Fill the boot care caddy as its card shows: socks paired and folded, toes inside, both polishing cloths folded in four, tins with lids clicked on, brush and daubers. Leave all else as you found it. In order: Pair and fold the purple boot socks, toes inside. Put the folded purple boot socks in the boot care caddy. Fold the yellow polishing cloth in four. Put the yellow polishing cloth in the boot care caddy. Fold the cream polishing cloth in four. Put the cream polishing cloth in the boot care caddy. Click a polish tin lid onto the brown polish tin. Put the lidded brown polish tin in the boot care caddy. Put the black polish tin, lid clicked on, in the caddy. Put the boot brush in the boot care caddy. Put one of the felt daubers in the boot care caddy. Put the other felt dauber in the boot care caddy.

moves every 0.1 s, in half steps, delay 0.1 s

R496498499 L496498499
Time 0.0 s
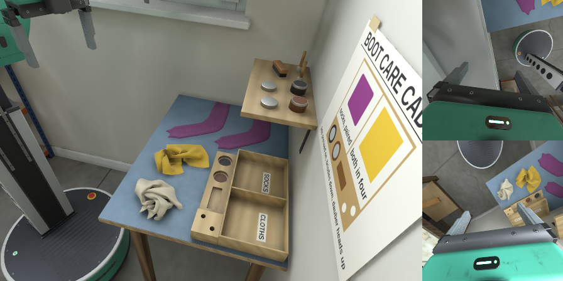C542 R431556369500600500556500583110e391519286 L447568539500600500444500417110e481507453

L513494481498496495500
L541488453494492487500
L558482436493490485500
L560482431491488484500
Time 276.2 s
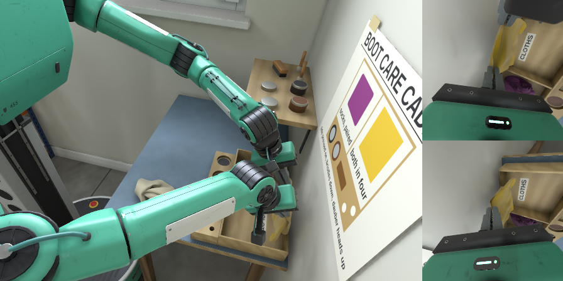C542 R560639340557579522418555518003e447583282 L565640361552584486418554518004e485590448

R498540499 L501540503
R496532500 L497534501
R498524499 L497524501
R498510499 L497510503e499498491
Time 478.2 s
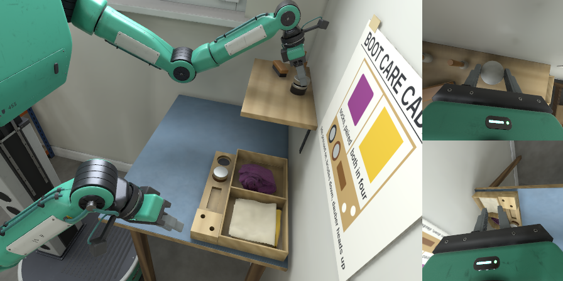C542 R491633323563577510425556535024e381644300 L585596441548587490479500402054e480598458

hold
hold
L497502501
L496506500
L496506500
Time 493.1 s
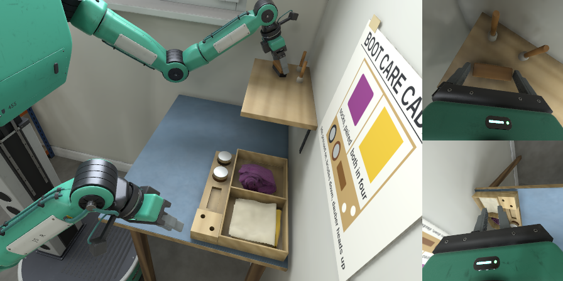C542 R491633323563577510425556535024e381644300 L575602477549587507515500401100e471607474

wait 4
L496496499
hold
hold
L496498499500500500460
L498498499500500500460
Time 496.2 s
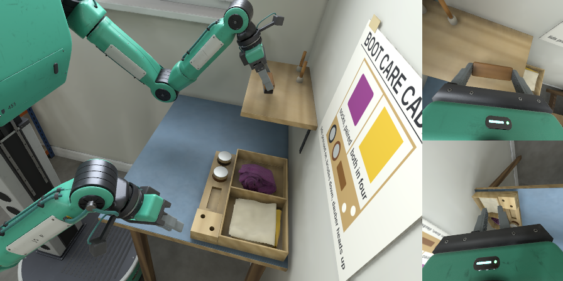C542 R491633323563577510425556535024e381644300 L552593426557582495491500400089e466618455

L459502427501510498500
L458502429499508497500
L454506429498506499500
L447508429500506500500
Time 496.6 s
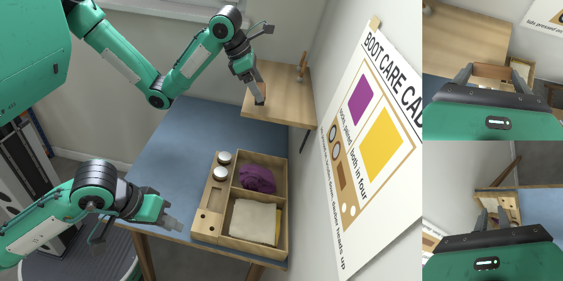C542 R491633323563577510425556535024e381644300 L543594410558581491485500401089e462621447

L443512430
L440516431500504500500
L441520435500506500500
L445520441
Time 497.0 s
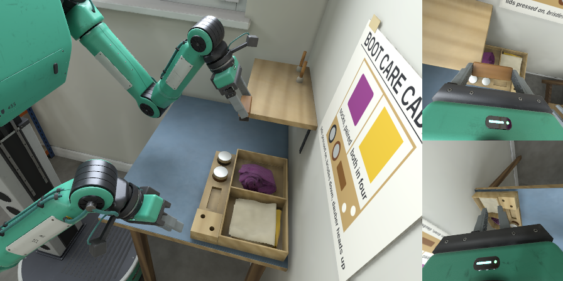C542 R491633323563577510425556535024e381644300 L532597396558581490482500402089e457625439

L453524448499504502500
L462530458499504502500
L468542467499502502500
L472552472500502504500
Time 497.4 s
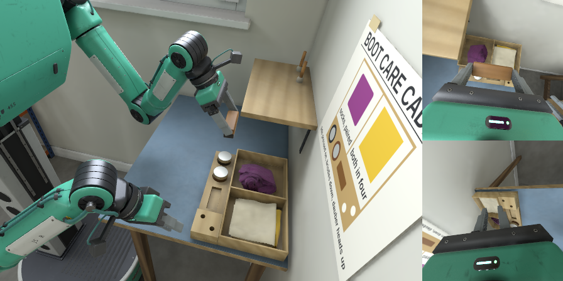C542 R491633323563577510425556535024e381644300 L521604383557581488479500402089e450630434

L475566476500502504500
L478580479500500504500
L481586482500500504500
L483588487500500504500
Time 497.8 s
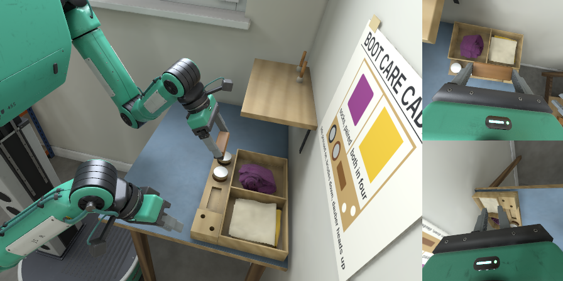C542 R491633323563577510425556535024e381644300 L516620378554584488478500402089e441635435

L489586494500500504500
L494582498500500504500
L499580497500500504500
L503578499501500503500
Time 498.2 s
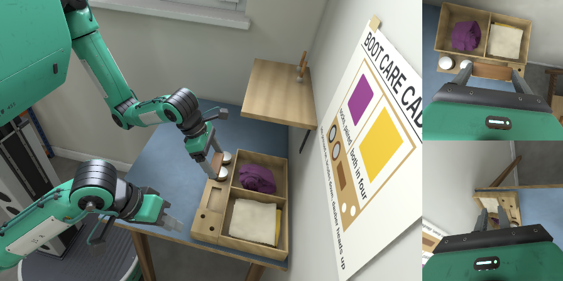C542 R491633323563577510425556535024e381643300 L515639376550586489478500402089e432640438

L504578501501500503500
L502580501
L500580500499500502500
L500574500
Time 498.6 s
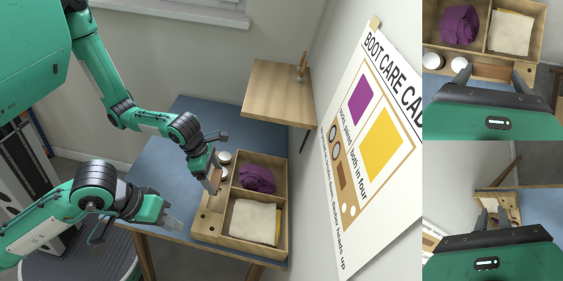C542 R491633323563577510425556535024e381643300 L516658375549587490479500402089e426643441

L500558500
L499540502
L497520501
L497504501
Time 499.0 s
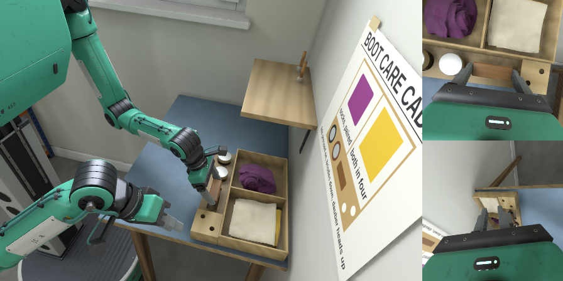C542 R491633323563577510425556535024e381643300 L516670375548587490479500402089e423644442

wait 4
L499498502
hold
hold
hold
L499500502
L497506501
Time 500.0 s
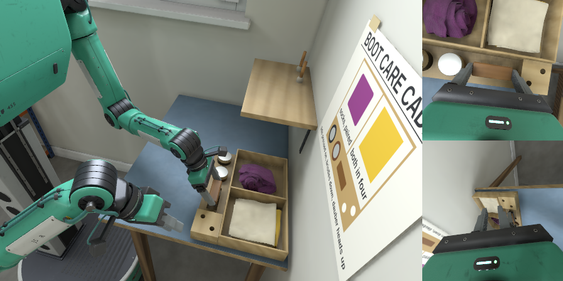C542 R491633323563577510425556535024e381644300 L517670375548587489479500402089e423644442

L498510499
L498510499
L497508501
L497508501
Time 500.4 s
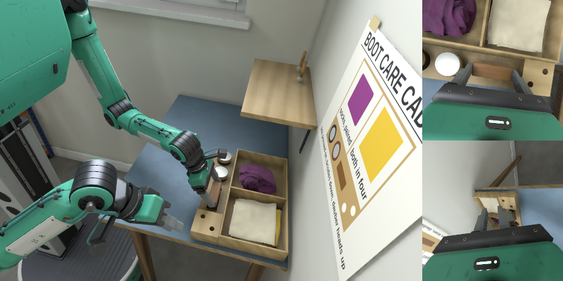C542 R491633323563577510425556535024e381644300 L517672375548587489479500402089e422644442

L499510502
L499510502
L497508501
L497508501
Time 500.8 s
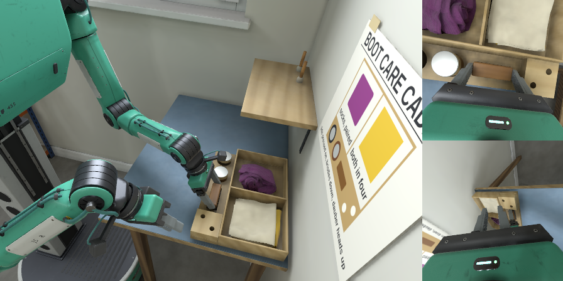C542 R491633323563577510425556535024e381644300 L517675375548587489479500402089e422644442

L497506501
L499502502
L499498502
hold
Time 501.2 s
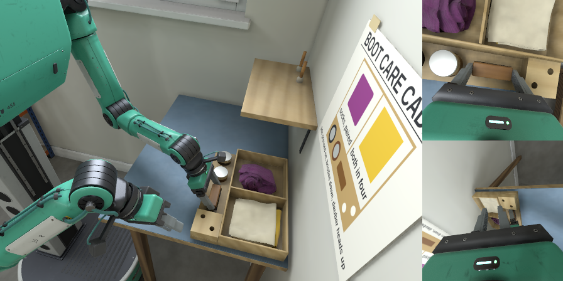C542 R491633323563577510425556535024e381643300 L516675375549587489479500402089e421644443

hold
hold
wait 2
L497498501500500500510
hold
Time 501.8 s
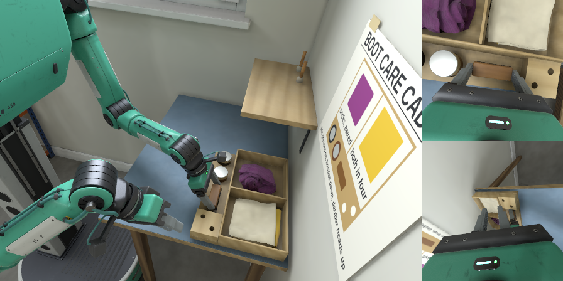C542 R491633323563577510425556535024e381644300 L517675375548587489478500402091e422644442

hold
L499498502
L499496502
L499494502
L497482501
L496464500
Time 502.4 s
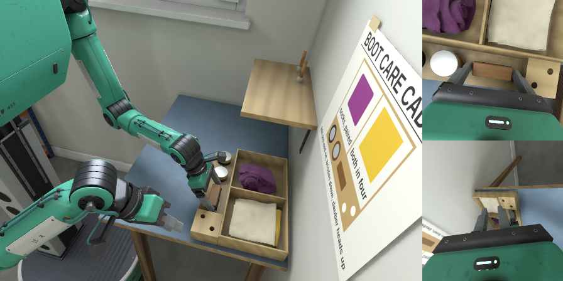C542 R491633323563577511425556535024e381644300 L516675375548587489478500402099e422644442

L496464500
L497480501
hold
hold
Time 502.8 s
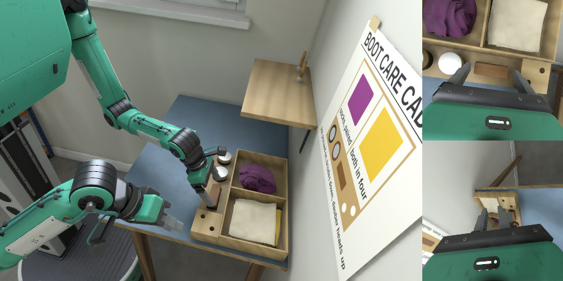C542 R491633323563577511425556535024e381644300 L516669375548587489478500402099e422644442

hold
L497478503
L495454502
L495434502501500498500
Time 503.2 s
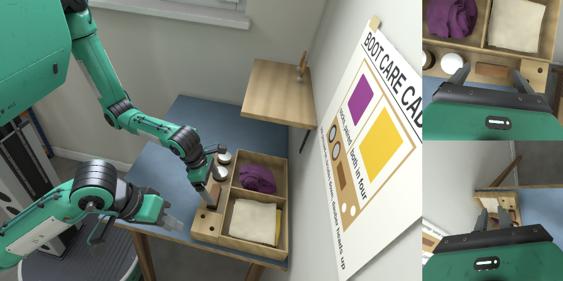C542 R491633323563577510425556535024e381644300 L516666375548587489478500402099e423644442

L497420503
L496414505501500498500
L498414506500500496494
L499416508500500496500
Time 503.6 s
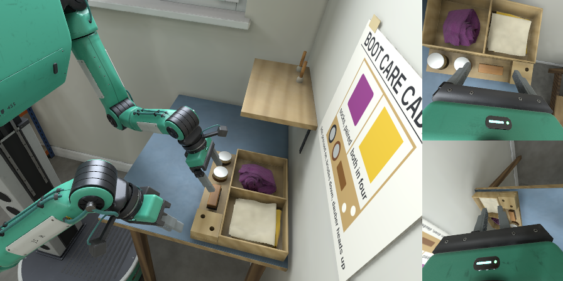C542 R491633323563577511425556535024e381643300 L515649376550586489478501402097e426643440

L499416508500500496493
L501416509498500495500
L502416511498500495493
L507414515498500493500e543480495
